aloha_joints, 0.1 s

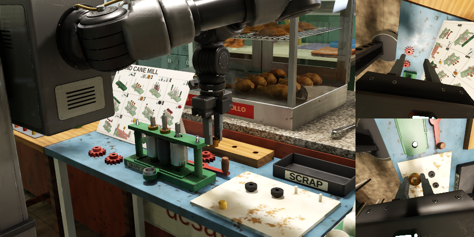R joints 104 37 -115 134 -71 -3 95, 392 -249 169, 0 0 -100, 100 -3 0, 29. L joints 120 52 -119 131 -75 11 74, 408 336 241, 0 0 -100, 100 -3 0, 48. Torso joints 802. Base. Camera -442 -908 557, 69 65 -30, 67 -74 -5
[2.088, 0.900, -2.077, 2.282, -1.304, 0.183, 1.300, 0.44, 1.822, 0.652, -2.006, 2.338, -1.234, -0.049, 1.666, 0.26, 0.802, 0.000, 0.000, 0.000]

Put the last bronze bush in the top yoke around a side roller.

[2.088, 0.899, -2.076, 2.283, -1.303, 0.184, 1.301, 0.44, 1.881, 0.507, -1.981, 2.305, -1.202, 0.035, 1.780, 0.01, 0.803, 0.000, 0.000, 0.000]
